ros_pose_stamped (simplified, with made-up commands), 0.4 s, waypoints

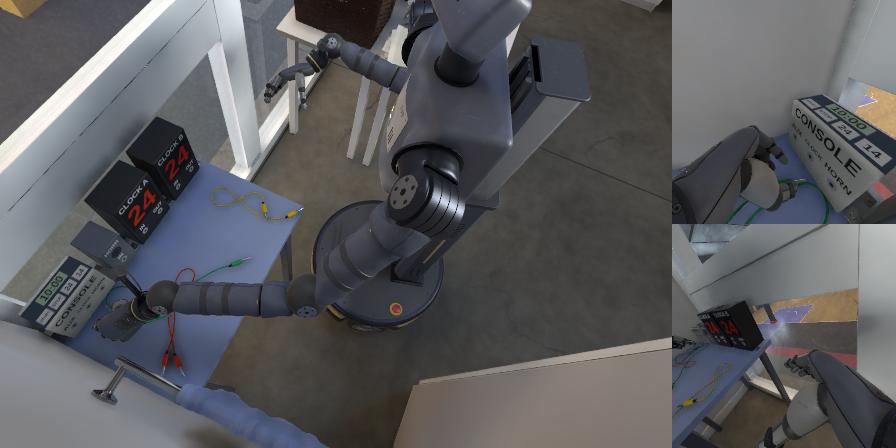R 416 -269 91, 6 81 -58, 100 -7 0, 96, tips 15 -12 123, 21 106 124, 4 106 125, -13 107 122, -28 104 102. L 721 427 48, 58 -29 -76, -45 -89 0, 14, tips 15 -27 124, 15 -67 125, 6 -44 74, -10 -40 66, -22 -39 59. Base. Camera 232 559 1052, -2 -42 -91, -99 -14 9
right_pose: {position: {x: 0.4163, y: -0.2690, z: 0.0906}, orientation: {x: -0.649, y: -0.608, z: -0.335, w: 0.312}}
right_gripper: {position: 0.0960}
right_thumb: {thumb_x: 0.0150, thumb_y: -0.0120, thumb_z: 0.1231}
right_index: {index_x: 0.0211, index_y: 0.1057, index_z: 0.1242}
right_middle: {middle_x: 0.0040, middle_y: 0.1063, middle_z: 0.1253}
right_ring: {ring_x: -0.0125, ring_y: 0.1067, ring_z: 0.1216}
right_little: {little_x: -0.0281, little_y: 0.1044, little_z: 0.1022}
left_pose: {position: {x: 0.7209, y: 0.4268, z: 0.0481}, orientation: {x: 0.913, y: -0.218, z: 0.338, w: 0.078}}
left_gripper: {position: 0.0138}
left_thumb: {thumb_x: 0.0147, thumb_y: -0.0266, thumb_z: 0.1242}
left_index: {index_x: 0.0152, index_y: -0.0670, index_z: 0.1253}
left_middle: {middle_x: 0.0063, middle_y: -0.0438, middle_z: 0.0740}
left_ring: {ring_x: -0.0097, ring_y: -0.0401, ring_z: 0.0659}
left_little: {little_x: -0.0215, little_y: -0.0392, little_z: 0.0592}
base: {forward: 0.0000, left: 0.0000, turn_left: 0.000}

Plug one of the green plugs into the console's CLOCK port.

right_pose: {position: {x: 0.4161, y: -0.2684, z: 0.0913}, orientation: {x: -0.649, y: -0.608, z: -0.335, w: 0.311}}
right_thumb: {thumb_x: 0.0149, thumb_y: -0.0120, thumb_z: 0.1231}
left_pose: {position: {x: 0.7062, y: 0.4227, z: 0.0536}, orientation: {x: 0.903, y: -0.263, z: 0.327, w: 0.094}}
left_gripper: {position: 0.0142}
left_thumb: {thumb_x: 0.0147, thumb_y: -0.0267, thumb_z: 0.1242}
left_index: {index_x: 0.0150, index_y: -0.0669, index_z: 0.1253}
left_middle: {middle_x: 0.0063, middle_y: -0.0437, middle_z: 0.0740}
left_ring: {ring_x: -0.0097, ring_y: -0.0401, ring_z: 0.0661}
left_little: {little_x: -0.0215, little_y: -0.0393, little_z: 0.0587}
base: {forward: 0.0003, left: 0.0000, turn_left: 0.000}
